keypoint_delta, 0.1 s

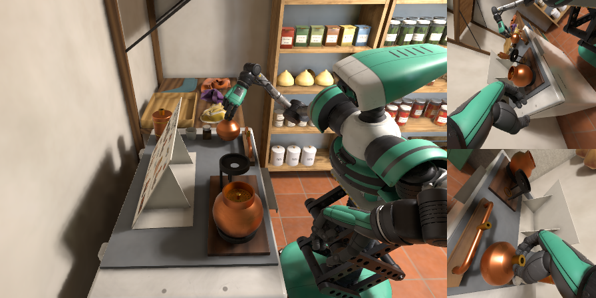R 25 564 1112, -36 92 14, -36 0 -93, 19, tips 16 28 124, 24 61 125, 7 63 125, -10 41 57, -22 41 52. L 199 471 346, -41 91 -12, 29 0 -96, 22, tips 15 -28 124, 24 -65 125, 7 -65 125, -10 -40 66, -21 -39 60. Base. Camera 1564, 0 55 83, 100 0 0

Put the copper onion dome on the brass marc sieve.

R506470464489500478504499505t500512497i499495498m499493497r500501499l500501499 L500500499499501505502501496t500500500i500500500r500500500l500500500 B500500500
